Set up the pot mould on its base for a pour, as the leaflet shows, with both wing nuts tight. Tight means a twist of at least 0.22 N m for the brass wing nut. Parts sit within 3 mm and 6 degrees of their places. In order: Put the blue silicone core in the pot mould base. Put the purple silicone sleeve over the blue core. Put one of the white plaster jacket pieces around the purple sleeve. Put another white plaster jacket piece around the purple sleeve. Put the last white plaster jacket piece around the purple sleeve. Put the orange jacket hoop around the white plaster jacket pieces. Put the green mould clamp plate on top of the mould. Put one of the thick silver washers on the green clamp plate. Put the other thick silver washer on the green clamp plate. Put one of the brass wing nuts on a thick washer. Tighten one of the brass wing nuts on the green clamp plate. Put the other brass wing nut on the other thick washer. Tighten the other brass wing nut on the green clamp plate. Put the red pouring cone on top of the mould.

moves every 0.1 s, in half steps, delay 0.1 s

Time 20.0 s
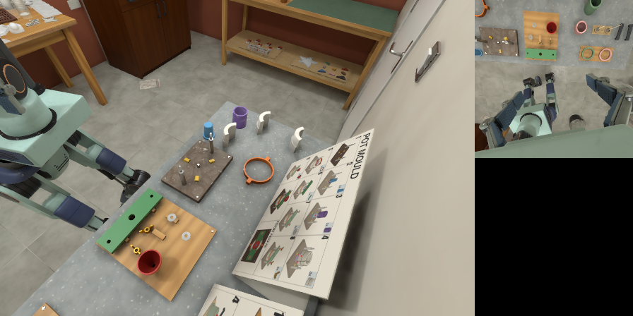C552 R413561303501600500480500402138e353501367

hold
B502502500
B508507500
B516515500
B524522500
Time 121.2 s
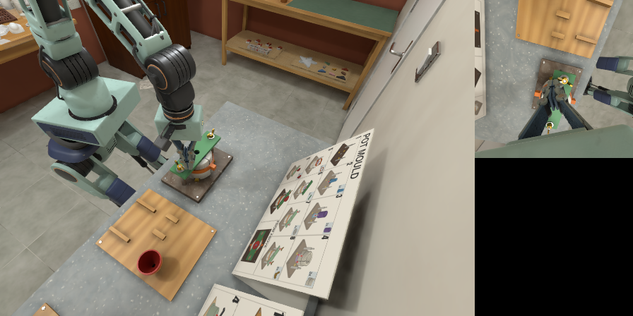C552 R473623343500600500400500500000e411506384

R446500472500494500500
R441500504500494498500
R448500532500494500500
R474500554500494500500
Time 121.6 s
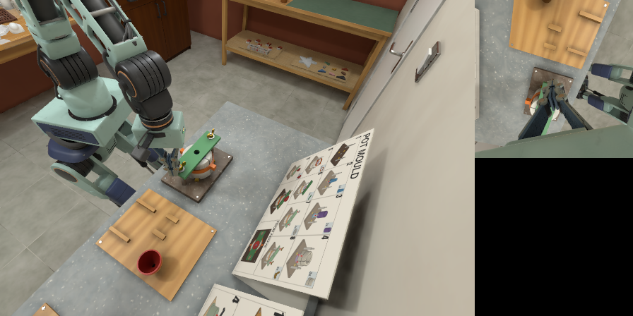C552 R463623339501600501400501496000e407504384

R501500562500494500500
R531500550500494502500
R554500528500494502500
R562500499500492500500
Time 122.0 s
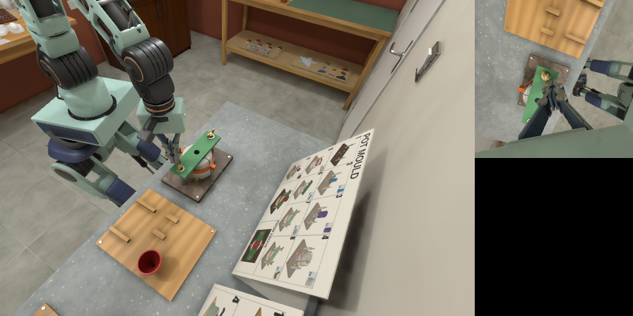C552 R465623350500600500400500492000e403503389

R555500472500492500500
R526502448500494500500
R501502438500494498500
R470500448500494498500
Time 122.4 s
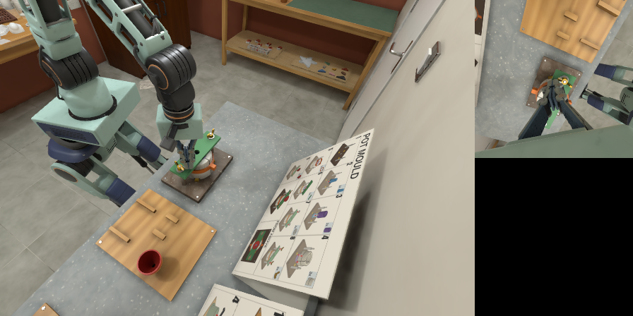C552 R474623343500600500401500486000e411506384

R449500469500494500500
R440500501500494500500
R445500526500494500500
R470500551500494500500
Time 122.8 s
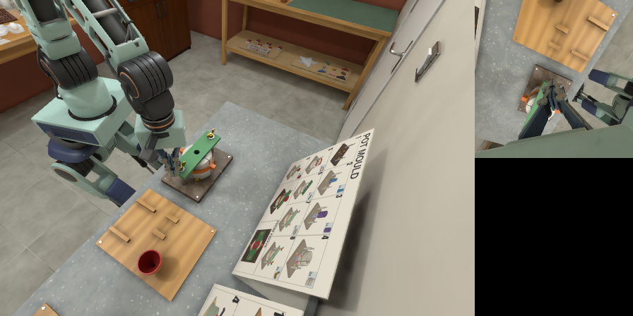C552 R463623339500600501402500482000e407505384

R499500560500494502500
R528500553500494500500
R551500532500494500500
R561502503500494500500
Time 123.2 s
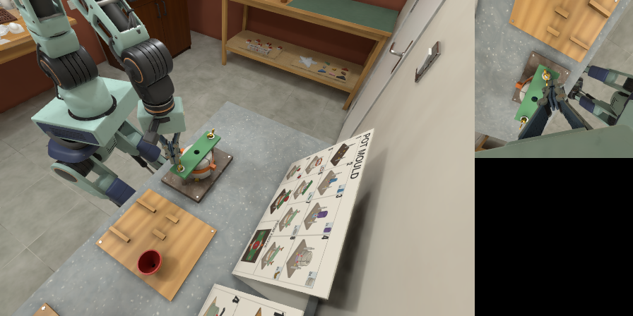C552 R464623350500600500403500478000e403503389

R558502475500492500500
R531500451502492500500
R507500438500494498500e512512466
R474500445500494498500
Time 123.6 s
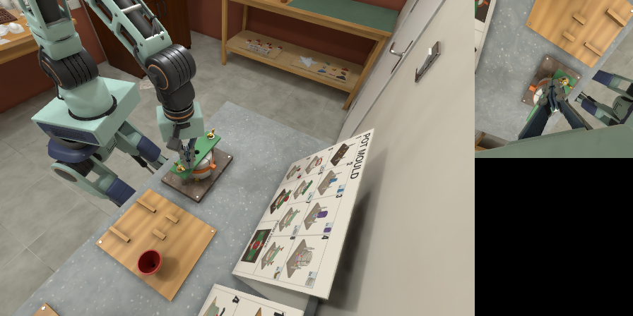C552 R474624344500600501404500472000e411506384

R450500465500494500500
R439500497500494500500
R444500524500494500500
R465500548498494500500
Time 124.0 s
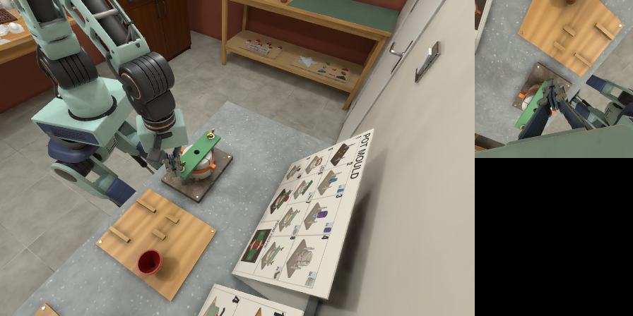C552 R464624339500600501405501468000e407505383

R490500560500494502500
R524500556500494502500
R549502537500494500500
R560502508502494500500
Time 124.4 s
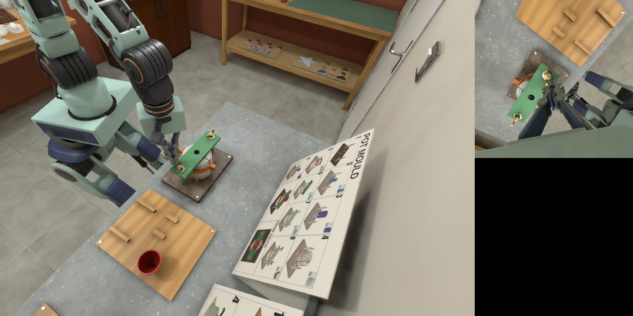C552 R463624349500600500407500464000e403503388

R558500477502494500500
R537500451500492500500
R510500440500492500500
R476502446500494500500
